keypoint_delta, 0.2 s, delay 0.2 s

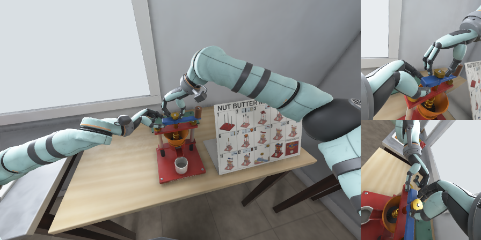R -28 272 341, 0 100 0, -96 0 29, 34, tips 13 16 104, 18 62 105, 3 62 105. L -72 297 330, 85 52 10, 6 10 -99, 12, tips 13 -23 104, 13 -58 105, 5 -38 52. Base. Head 8 33. Camera 1362, -1 66 75, 100 2 0

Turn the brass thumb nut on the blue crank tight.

R502499500492499503508499499t499500500i500491500m500492500 L500500500499498512500501488t500491498i501510498m500500501 B500500500
